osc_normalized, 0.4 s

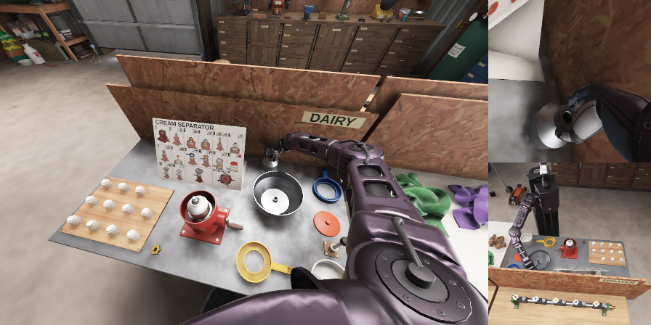R 602 -321 74, 0 0 -100, 97 25 0, 35, tips 13 14 104, 20 62 105, 5 62 105, -8 33 51, -18 33 45. Base. Head -18 50. Camera 125 -27 680, 61 -20 -77, -31 -95 0

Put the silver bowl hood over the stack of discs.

[-0.058, 0.048, 0.348, 0.001, 0.004, 0.114, 0.50, 0.000, -0.013, 0.006, 0.001, 0.006, 0.000, 0.000, 0.000, 0.000, 0.001, 0.005, -0.012, -0.002, 0.007, -0.016, 0.000, 0.000, 0.000, 0.000, 0.000]
